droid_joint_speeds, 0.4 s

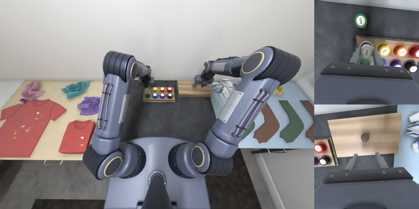R joints 4 39 -11 88 -16 38 -2, 560 -315 928, 21 0 -98, -1 -100 0, 53. L joints -29 61 -27 80 2 35 12, 592 78 874, 21 0 -98, -1 -100 0, 37. Torso joints 552. Base. Head 0 60. Camera 41 -1 1552, 50 0 -87, 0 -100 0

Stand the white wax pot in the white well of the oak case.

[0.00, 0.00, 0.00, 0.00, 0.00, 0.00, 0.00, 0.52, 0.01, 0.02, 0.01, 0.00, 0.00, -0.03, 0.00, 0.70, 0.000, 0.000, 0.000, 0.000, 0.00, 0.00]
